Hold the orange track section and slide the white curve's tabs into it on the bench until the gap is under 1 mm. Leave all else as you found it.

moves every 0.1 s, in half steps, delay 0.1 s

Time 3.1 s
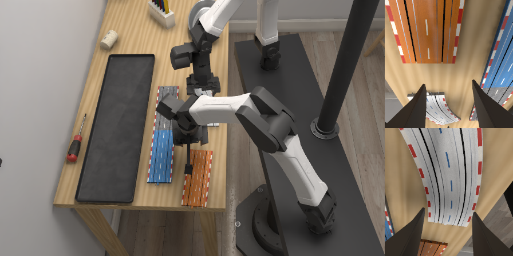C555 R491784478504593464600498507058 L479783429501591540400500504056

R500518497504500502500 L506508459493506501500
R504538496509500497500 L513510417490508501500
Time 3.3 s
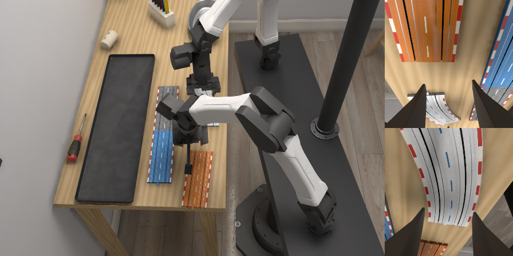C555 R491785478504593464600498507058 L479783429501591540400500504056

R507548496510500496500 L521516396490510501500
R507546499 L512518401491510503500
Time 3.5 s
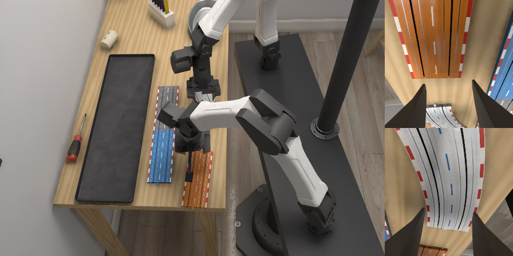C555 R491788477505594466600497507058 L482786419504593536400501507056

R508540503 L505528427493508504500
R511536506503500497500 L505538452494506503500
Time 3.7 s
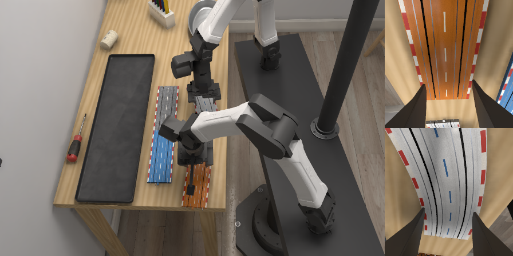C555 R491792477505594467600497507058 L483790410506594533401502511056

R521530513507500493500 L507536475497502500500
R526530517509500489500 L508534488497500497500
